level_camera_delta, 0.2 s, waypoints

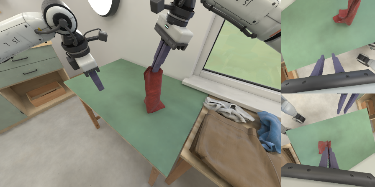R 59 195 382, -25 95 17, -34 -25 91, 5. L -188 272 370, 2 97 26, 59 20 -79, 32. Base. Head 0 41. Camera 484, 0 66 75, 100 0 0

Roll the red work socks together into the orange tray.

R498512498499496503495 L499500499 B499500500
